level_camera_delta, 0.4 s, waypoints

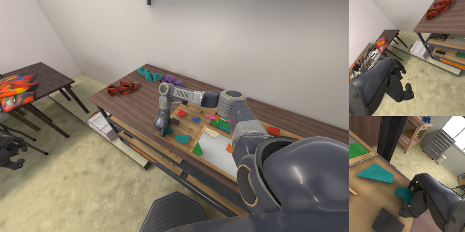R -43 563 365, 10 99 -4, -38 0 -93, 23, tips 17 20 106, 17 72 107, 6 43 74, -10 40 66, -22 39 59. L -525 407 158, 0 100 0, 51 -1 -86, 18, tips 16 -23 106, 17 -70 107, 6 -44 74, -10 -40 66, -21 -39 60. Base. Camera 1416, 0 76 65, 100 0 0

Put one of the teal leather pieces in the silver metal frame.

R500496500500500500499t500501500i500499500m500500498r500500499l501500499 L500500500500500500501t500501500i500500500m500500500r500500500l500500500
